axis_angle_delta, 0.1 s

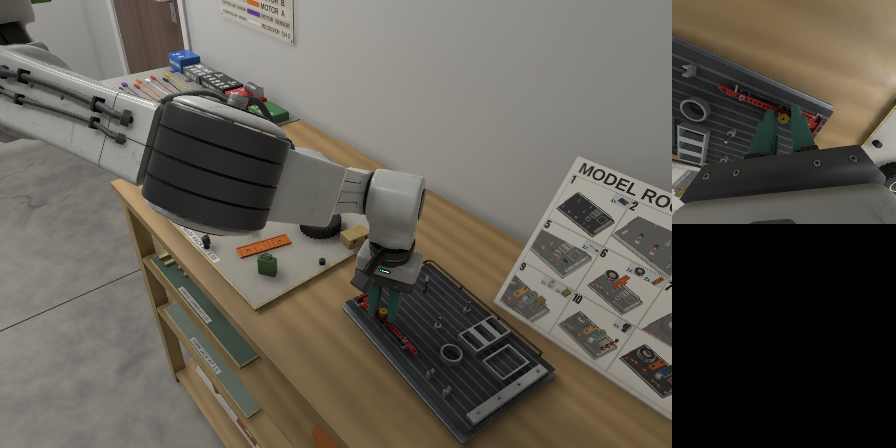R 712 -317 55, 0 0 -100, -43 90 0, 22. Base. Camera 270 -661 649, 55 58 -60, 74 -67 3

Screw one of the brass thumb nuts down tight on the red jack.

position: 0.0 0.0 0.0; rotation: 0.00 0.00 1.00 30.0
base: 0.0 0.0 0.0
